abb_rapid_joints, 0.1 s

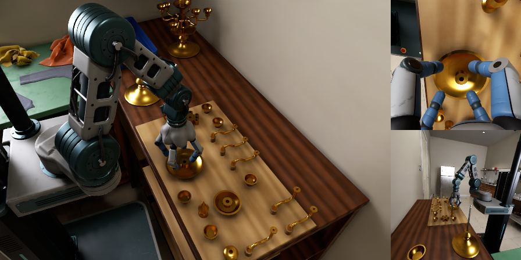R joints 60 -83 15 138 0 27 59, 389 -41 70, 0 0 -100, 81 -59 0, 69, tips 0 -44 158, 45 0 158, 0 44 158, -45 0 158. Torso joints 594. Base. Camera 223 -657 853, 24 65 -72, 94 -35 -1
MoveAbsJ [59.8,-82.6,15.0,137.6,0.1,27.4,58.7], vmax, fine, tool0;
g_MoveTo 68.7;
Set_thumb [0.0,-44.0,157.8];
Set_index [44.7,0.0,158.2];
Set_middle [0.0,43.8,158.1];
Set_ring [-44.6,0.0,158.1];
Set_torso [593.8];
Set_base [0.0,0.0,0.0];

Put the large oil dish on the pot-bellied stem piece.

g_MoveTo 134.1;
Set_thumb [0.0,-84.0,159.8];
Set_index [103.7,0.0,152.2];
Set_middle [0.0,83.8,160.1];
Set_ring [-103.6,0.0,152.1];
Set_base [0.2,0.0,0.0];
